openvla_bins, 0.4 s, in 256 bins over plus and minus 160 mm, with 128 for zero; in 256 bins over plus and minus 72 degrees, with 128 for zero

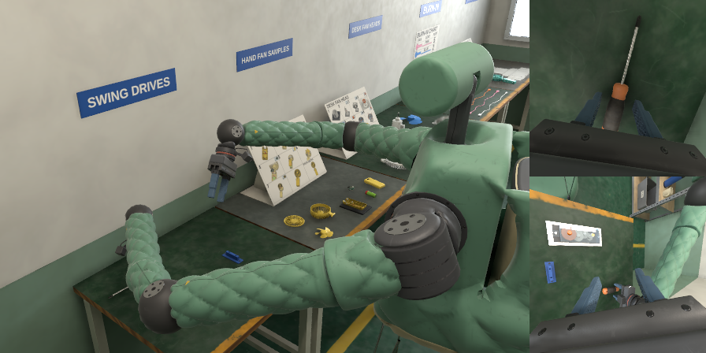R -151 61 1495, -20 96 -17, -32 -23 -92, 60. L -398 320 1581, -3 91 41, -69 -32 65, 55. Base. Camera 1022, 0 -90 -45

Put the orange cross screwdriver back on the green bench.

128 128 128 128 128 128 139 140 86 94 128 128 128 127 128 128 128
